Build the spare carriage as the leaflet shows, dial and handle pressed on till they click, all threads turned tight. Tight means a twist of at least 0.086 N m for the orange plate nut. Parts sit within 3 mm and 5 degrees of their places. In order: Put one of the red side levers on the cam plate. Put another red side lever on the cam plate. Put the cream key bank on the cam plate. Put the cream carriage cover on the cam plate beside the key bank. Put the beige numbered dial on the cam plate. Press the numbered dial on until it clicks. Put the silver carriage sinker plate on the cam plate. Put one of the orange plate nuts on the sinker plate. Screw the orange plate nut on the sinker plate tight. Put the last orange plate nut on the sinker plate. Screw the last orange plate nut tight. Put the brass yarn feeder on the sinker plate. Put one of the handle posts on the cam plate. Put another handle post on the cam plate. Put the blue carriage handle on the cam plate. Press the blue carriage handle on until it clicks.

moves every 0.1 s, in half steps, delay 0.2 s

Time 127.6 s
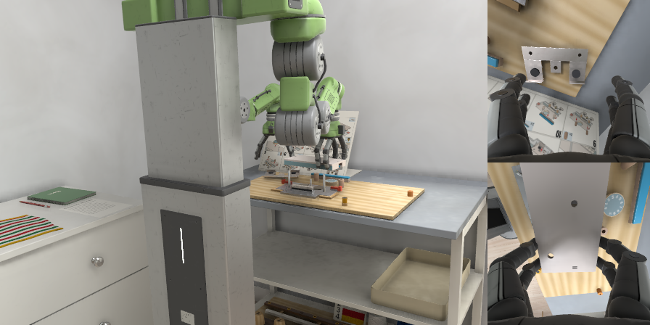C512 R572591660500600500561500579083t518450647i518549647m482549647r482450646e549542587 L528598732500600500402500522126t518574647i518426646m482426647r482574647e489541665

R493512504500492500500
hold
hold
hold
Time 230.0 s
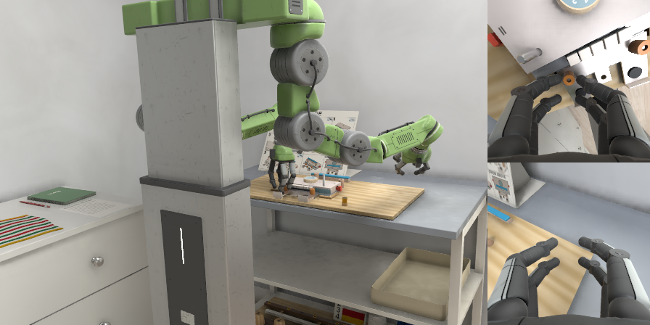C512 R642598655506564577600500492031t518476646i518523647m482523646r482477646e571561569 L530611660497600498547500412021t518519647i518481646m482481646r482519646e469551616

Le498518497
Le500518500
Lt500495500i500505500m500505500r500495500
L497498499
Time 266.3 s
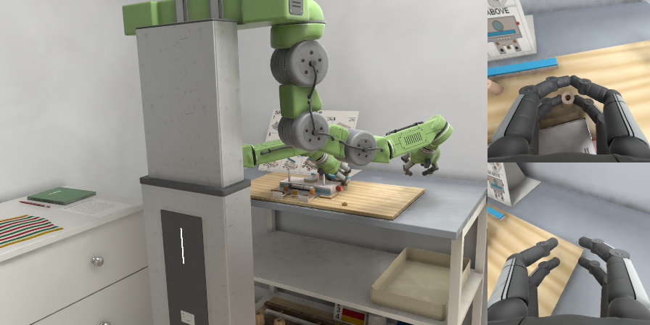C512 R648597651506564577600500492031t518476647i518523647m482523646r482477647e574561569 L588611677558564550565500424000t519509644i518494643m482483646r482515646e480569617

Li500497501m500502500
Lm500502500
Lm500502500r500499500
L497492499t500499500i500501500m500502499r500498500
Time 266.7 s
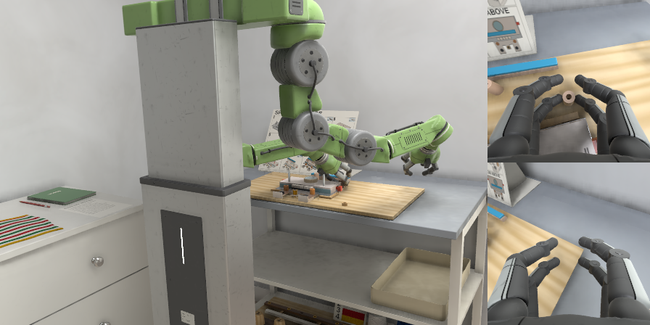C512 R648597651506564577600500492031t518476647i518523647m482523646r482477647e574561569 L588611677558564550565500424017t519516646i518483647m482484647r482517647e480569617

L497484499m500502499
L497466490
L493450479m500502499r500497499
R497498499 L480436463
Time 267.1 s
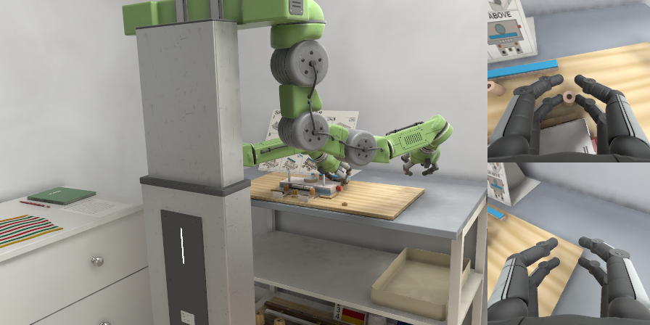C512 R648598651506564577600500492031t518476647i518523647m482523646r482477647e574561569 L588606676558564550565500424015t519515646i518484647m482484647r482517647e479568616

L466434450r500496499
L447438442
L436448442r500496499
L434466447m500503499
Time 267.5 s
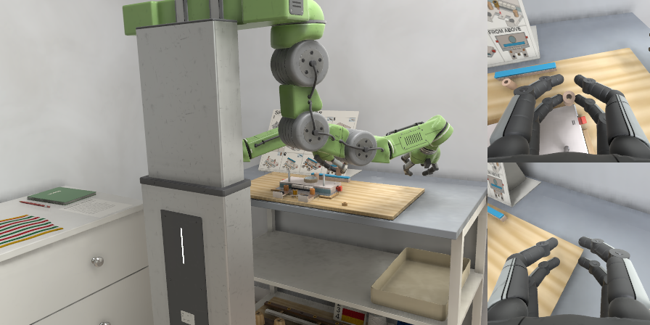C512 R648598651506564577600501492031t518476647i518523647m482523646r482477647e574561569 L579592665558564550565500424015t519515646i518484647m482484647r482517647e472567612

L443486459
L463502475r500496498
L480508488
Le492512498
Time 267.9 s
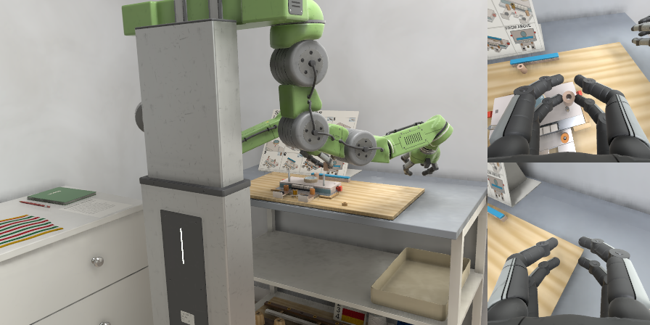C512 R647597651506564577600500492031t518476647i518523647m482523646r482477647e574561569 L569590658558564550565500424015t519515646i518484647m482484647r482516647e460566608

L496502497
Lr500496499
Lm500504498
hold
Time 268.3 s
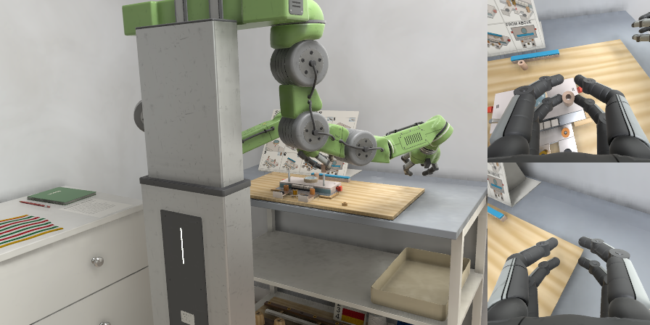C512 R648598651506564577600500492031t518476647i518523647m482523646r482477647e574561569 L569591657558564550565500424015t519515646i518484647m482484647r482516647e459567608

L497500499
L497502499501502502500m500504499
L497506499r500495499
L498506501501500502500
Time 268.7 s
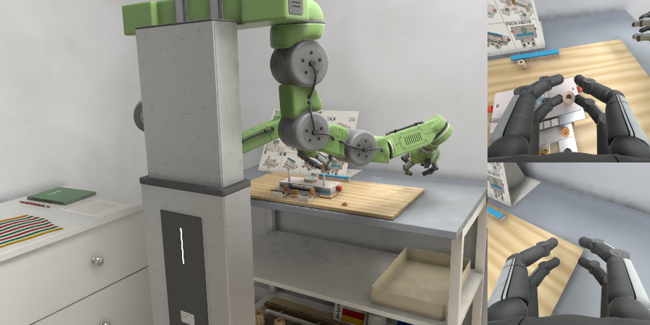C512 R647598651506564577600500492031t518476647i518523647m482523646r482477647e574561569 L569591657558564550565501424015t519515646i518484647m482484646r482516647e459567608

L497506499
L497508499m500505499r500495498
L497508499
L497504499
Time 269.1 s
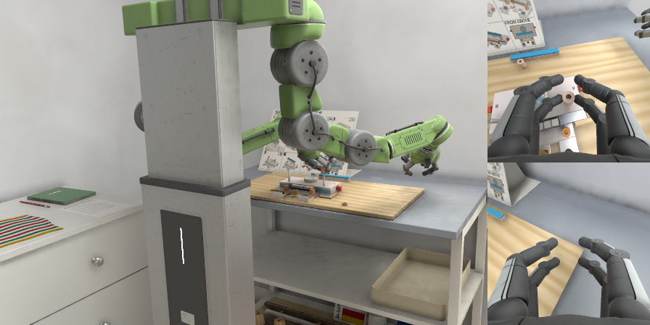C512 R648598651506564577600500492031t518476647i518523647m482523646r482477647e574561569 L569593657558565550565502424015t519515646i518484647m482484647r482516647e459567608

L497502499
hold
hold
Lm500506498
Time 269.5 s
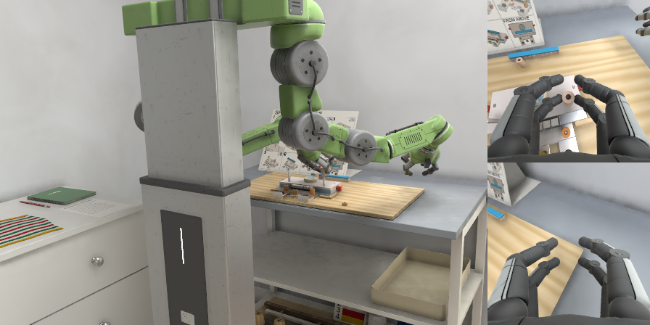C512 R648598651506564577600500492031t518476647i518523647m482523646r482477647e574561569 L569594657558565550565502424015t519515646i518484647m482484647r482516647e459568608

L497500499
L497508499
L497516499
L497524499
L497528499m500506498
L497526499
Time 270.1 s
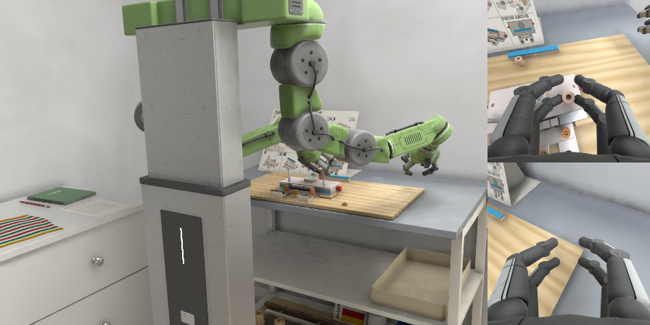C512 R648598651506564577600500492031t518476647i518523647m482523646r482477647e574561569 L569597657557565550565502424015t519515646i518484647m482484647r482516647e459568607

L497524499
L497518499r500494498
L497510499t500503500i500497500m500503498r500497498
L497504499t500506500i500495500m500500498r500501498
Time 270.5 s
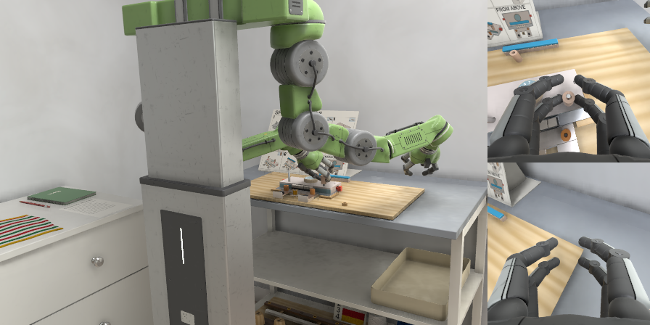C512 R648598651506564577600500492031t518476647i518523647m482523646r482477647e574561569 L569603657558565550565502424015t519515646i518484647m482484647r482516647e458570607

Lt500505500i500495500m500499498r500502498
Lm500498499r500502499
Lm500498500r500502500
Lm500497501r500503501
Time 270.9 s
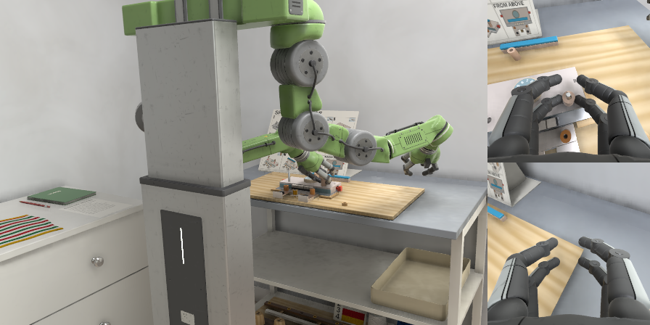C512 R648598651506564577600500492031t518476647i518523647m482523646r482477647e574561569 L569603657558565550565502424025t519521646i518480647m482483645r482518645e458570607

Lm500497501
Lr500502501
Lm500498501r500501501
L498498501
L501492502
L505482504t500503500i500497500m500497500r500503500
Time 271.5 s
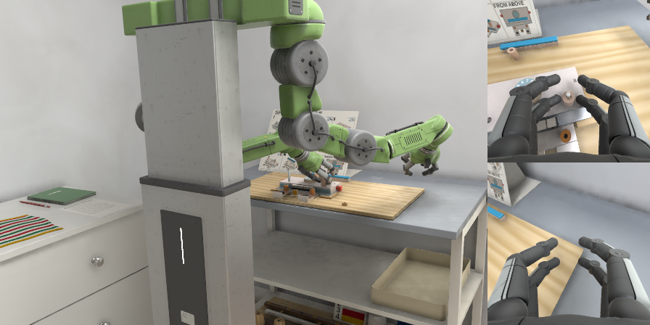C512 R648598651506564577600500492031t518476647i518523647m482523646r482477647e574561569 L569603657558565550565502424025t519521646i518479647m482479646r482521646e458570607

L518474513500502500500m500498500
L531468524500504500500
L539470545502508499500r500501500
L535478567500510500500
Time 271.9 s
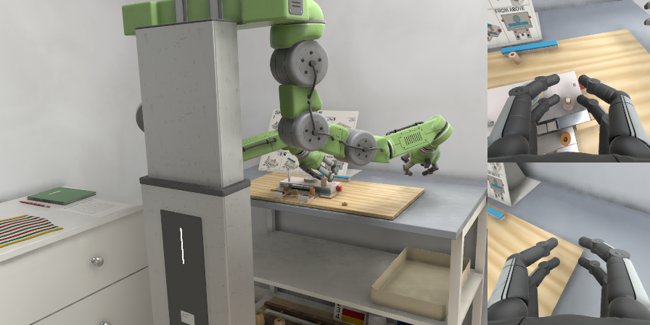C512 R647597651506564577600500492031t518476647i518523647m482523646r482477647e574561569 L572599659558565550564502423030t519523646i518477647m482477647r482523646e463569609

L522488584499512498500
L507492595499514498500
L493498598499516498500
L486500599501516497500
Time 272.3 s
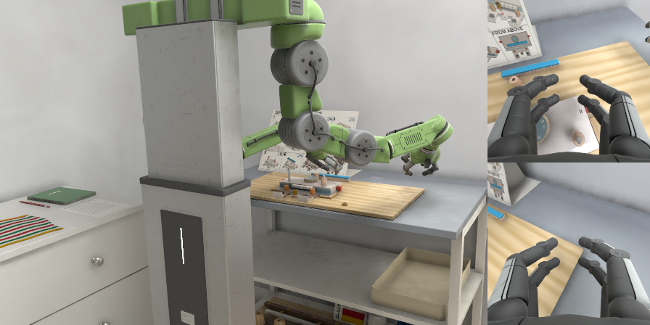C512 R648598651506564577600500492031t518476647i518523647m482523646r482477647e574561569 L579596674562565545558501418031t519524646i518476647m482477647r482524646e471567615

L472506593502514499500
L462510588500512500500
L457518572500512500500
L464520554499508498500
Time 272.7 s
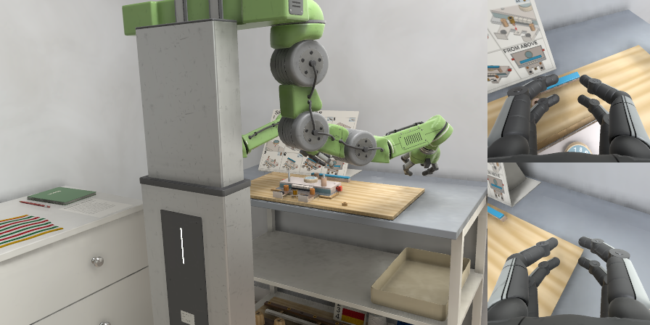C512 R648598651506564577600500492031t518476647i518523647m482523646r482477647e574561569 L574597697567564536547500412031t519524646i518476647m482477647r482524646e475566624

L475520532500504500500
L485514515
L493508504
hold
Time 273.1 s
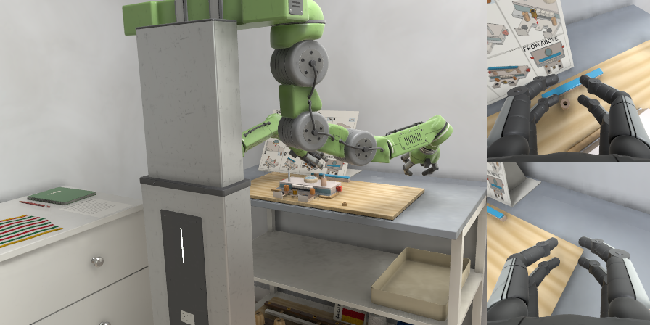C512 R647598651506564577600500492031t518476647i518523647m482523646r482477647e574561569 L569602705569564533543500410031t519524646i518476647m482477647r482524646e474567628

hold
hold
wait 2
L499498498
hold
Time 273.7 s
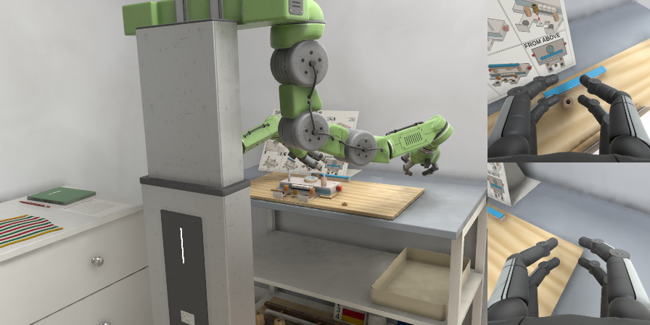C512 R647598651506564577600500492031t518476647i518523647m482523646r482477647e574561569 L569602706569564533543500410031t519524646i518476647m482477647r482524646e474567628

hold
hold
L497508499499502498500
L497520499
L497532499
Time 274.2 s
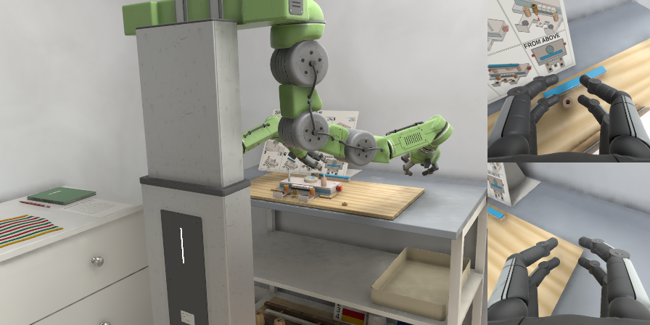C512 R647598651506564577600500492031t518476647i518523647m482523646r482477647e574561569 L569602706569564533543500410031t519524646i518476647m482477647r482524646e474567628

L497534499
L496528497
L496518497
hold
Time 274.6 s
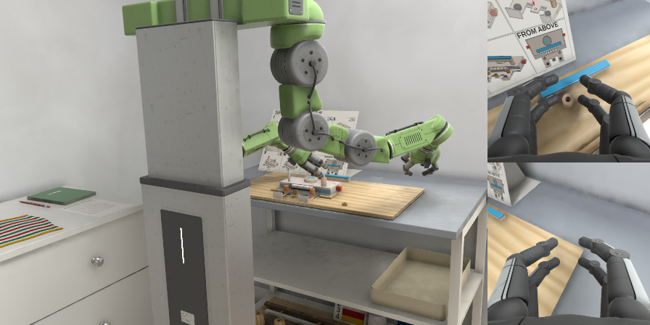C512 R648598651506564577600500492031t518476647i518523647m482523646r482477647e574561569 L569609706570564532542499409031t519524646i518476647m482477647r482524646e474569628

hold
hold
Lt500495500i500505500m500505500r500495500
hold
Li500505500m500505500
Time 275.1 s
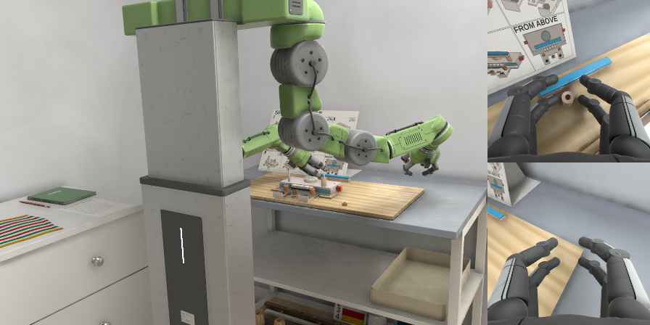C512 R647598651506564577600500492031t518476647i518523647m482523646r482477647e574561569 L569610705570564532542500409030t519523646i518477647m482477647r482523647e474569627

Lt500495500i500505500m500505500r500495500
Lt500495499i500508498m500507498r500493498
Lt500482492i500526488m500526488r500474488
Lt500496499i500506498m500506498r500494498
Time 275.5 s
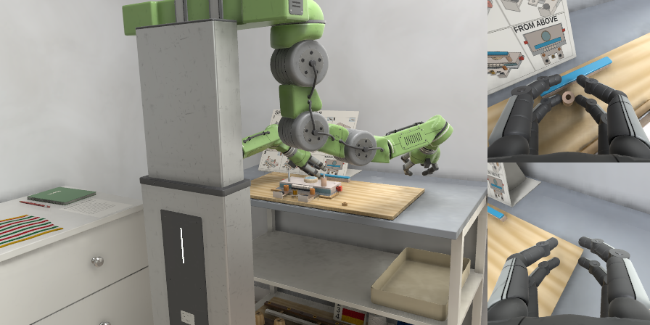C512 R647598651506564577600500492031t518476647i518523647m482523646r482477647e574561569 L569610705570564532542500409019t519517646i518482647m482483647r482518647e474569627

Lt500488495i500518492m500523490r500477490
Lt500508504i500489505m500499501r500500501
Lt500507503m500499501
hold
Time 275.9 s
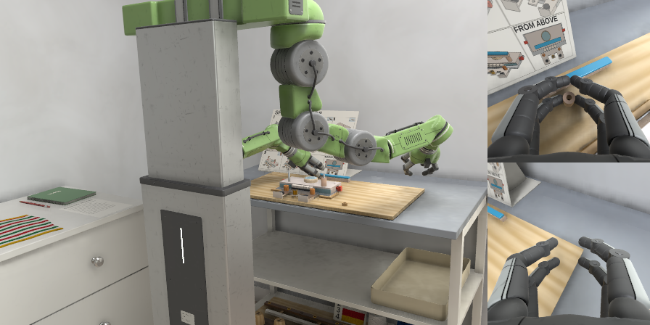C512 R647598651506564577600500492031t518476647i518523647m482523646r482477647e574561569 L569610705570564532542500409000t519508643i518496642m482486646r482516646e474569627

hold
Lr500498500
L497496499m500501500r500497500
L497490499
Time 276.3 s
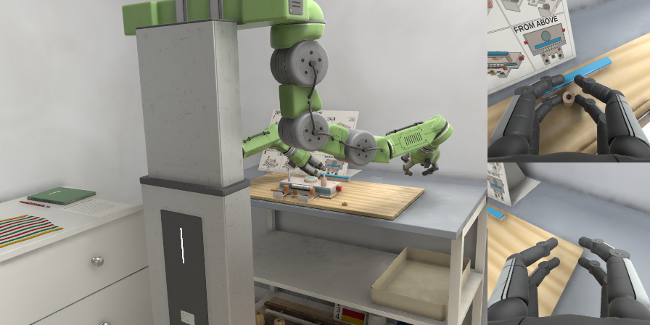C512 R647598651506564577600500492031t518476647i518523647m482523646r482477647e574561569 L569610705570564532542500409014t519515647i518485646m482483647r482517647e474569627

L494478494502502499500
L487464484502508499500m500502500r500497499
L473452472500514500500
L457446455500518500500m500503499
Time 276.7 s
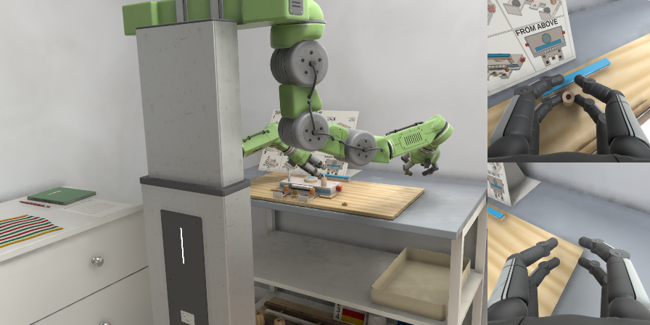C512 R648598651506564577600500492031t518476647i518523647m482523646r482477647e574561569 L568606704571564531540500408014t519516647i518485646m482483647r482516647e472568626

L444448444500518500500
L436454437500518500500m500504499
L431460433498516501500m500504499r500497499
L427464431498514501500
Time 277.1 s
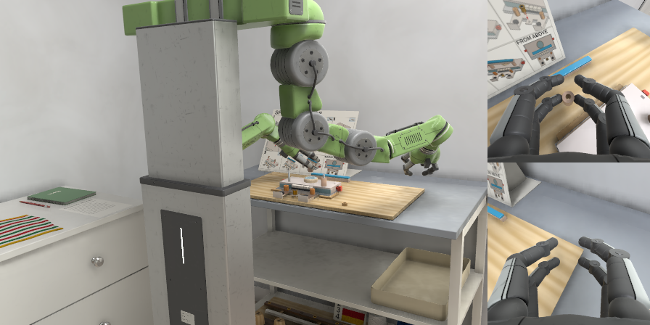C512 R647597651506564577600500492031t518476647i518523647m482523646r482477647e574561569 L557595693574564522529501404014t519516647i518485646m482483647r482516647e464567618

L433474437500512500500m500504498
L442486445500512500500r500497498
L457496460m500504498
L476504477497504499500r500496498
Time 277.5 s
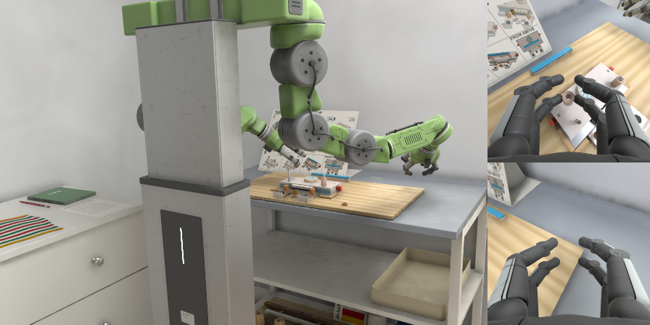C512 R647597651506564577600500492031t518476647i518523647m482523646r482477647e574561569 L543590679575564516520501402015t519516647i518485646m482484647r482516647e455566606

L490508490
Lm500504499
hold
Lr500495499e506512506
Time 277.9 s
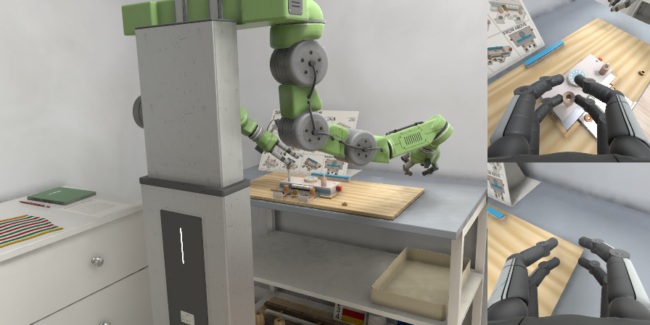C512 R647598651506564577600500492031t518476647i518523647m482523646r482477647e574561569 L540590676576564514518500402015t519516647i518485646m482484646r482517647e453566603

hold
hold
hold
L498500501
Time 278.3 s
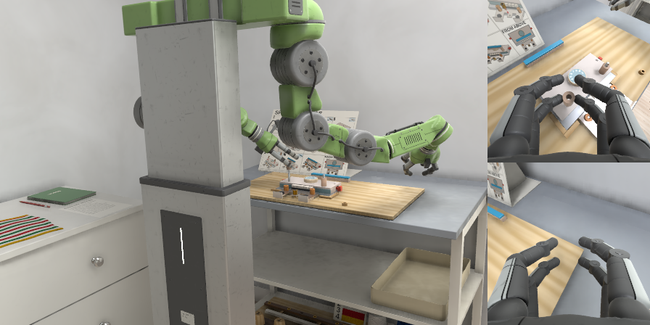C512 R647597651506564577600500492031t518476647i518523647m482523646r482477647e574561569 L540591676576564514518500402015t519516647i518485646m482484647r482516647e453567603

Lm500505499r500495498
L497504502500502500500
L497506499
L497506499r500495498
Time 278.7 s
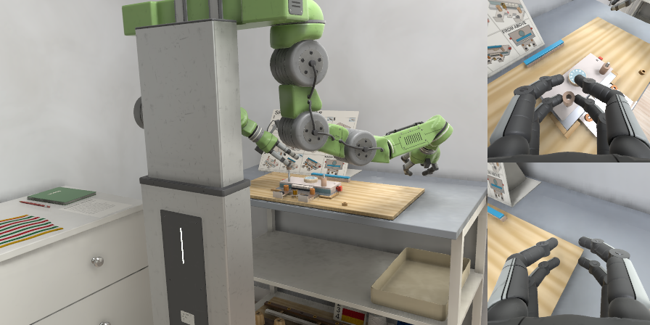C512 R647598651506564577600500492031t518476647i518523647m482523646r482477647e574561569 L540591677576564513518500402015t519516647i518485646m482484647r482516647e453567604

L497506499
L497506499
L499506498
L499504498m500506498r500494499
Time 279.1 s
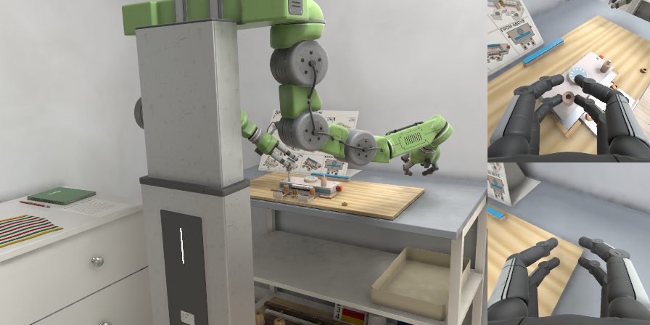C512 R647597651506564577600500492031t518476647i518523647m482523646r482477647e574561569 L540593677576564513517500402015t519516647i518485646m482484647r482516646e453567604

hold
hold
hold
Lr500494498
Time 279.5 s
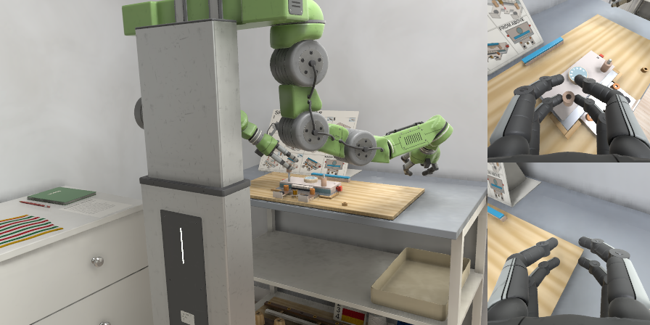C512 R647598651506564577600500492031t518476647i518523647m482523646r482477647e574561569 L540593677576564513517500402015t519516647i518485646m482484647r482516647e453567603

L497504499
L497512499
L497522499
L497528499m500506497r500494497
L497528499
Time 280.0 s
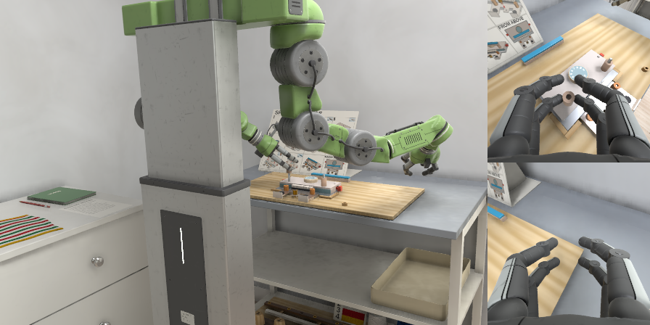C512 R647598651506564577600500492031t518476647i518523647m482523646r482477647e574561569 L540595677576564513517500402015t519516647i518485646m482484647r482516647e453568603

L500524500
L499520498m500506498
L497514499
L497508499t500505500i500494500m500500499r500500498
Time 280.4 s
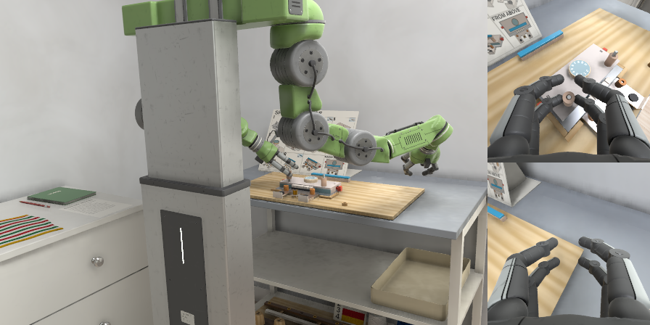C512 R647598651506564577600500492031t518476647i518523647m482523646r482477647e574561569 L540601677576564513517500402015t519516647i518485646m482484646r482516646e453569603

Lm500499499r500501498
Lm500498499r500501499
Lt500502500m500498500r500501500
Lm500497500r500502500
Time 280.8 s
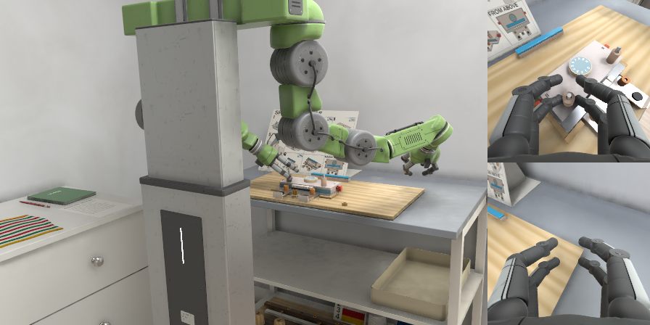C512 R647598651506564577600500492031t518476647i518523647m482523646r482477647e574561569 L540603677576564513517500402023t519520647i518480647m482483645r482517645e453570603

Lm500497501r500503501
hold
hold
L502492499500498500500r500501501
L509484500500496500500t500503500i500497500m500496501r500504501
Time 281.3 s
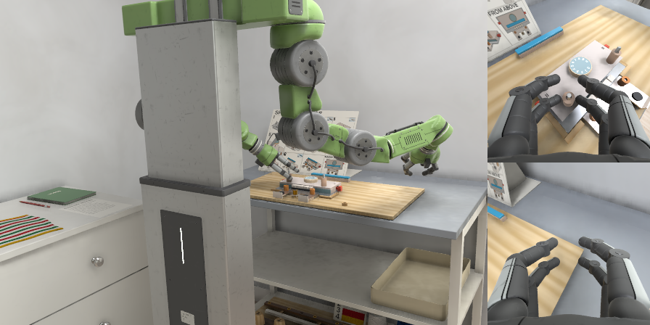C512 R647598651506564577600500492031t518476647i518523647m482523646r482477647e574561569 L540603677576564513517500402026t519521647i518479647m482480646r482520646e453570603

L530478501499488503500t500509500i500492500m500491500r500509500
L553478505498480505500t500514500i500486500m500486500r500514500
L576484508498472505500t500517500i500483500m500483500r500517500
L590490514498466505500t500518500i500481500m500481500r500519500
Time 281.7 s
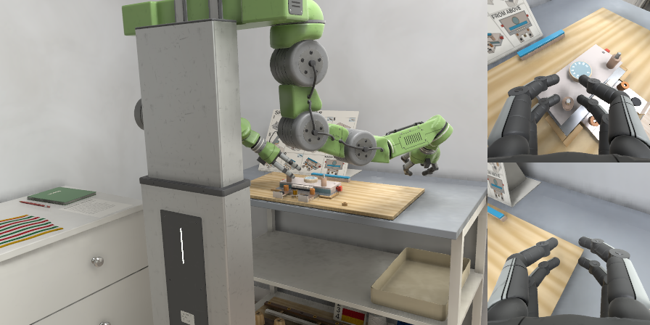C512 R647597651506564577600500492031t518476647i518523647m482523646r482477647e574561569 L547599677573566519526499403040t519529647i518473647m482473647r482527647e454569605

L590492526498464505500t500518500i500481500m500481500r500519500
L583494538498462505500t500518500i500481500m500480500r500520500
L576496547498462505500t500518500i500481500m500481500r500519500
L570498555497462504500t500517500i500481500m500481500r500519500
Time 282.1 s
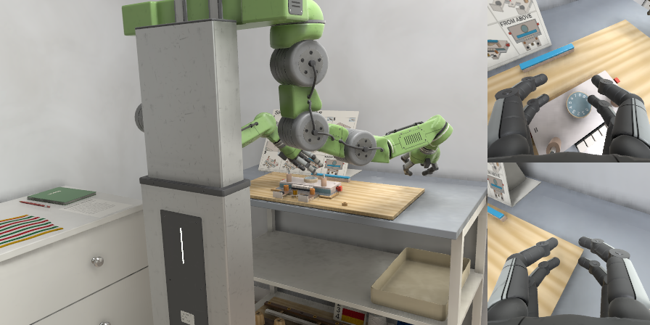C512 R647598651506564577600500492031t518476647i518523647m482523646r482477647e574561569 L563598682564569534547500412078t519548647i518453647m482454647r482547647e466567615

L560504567497462504500t500516500i500481499m500481499r500519499
L550510578499464503500t500516497i500481496m500481496r500519496
L538518577500468500500t500515494i500482493m500482493r500518493
L527522570500472500500t500519489i500482489m500482489r500518489
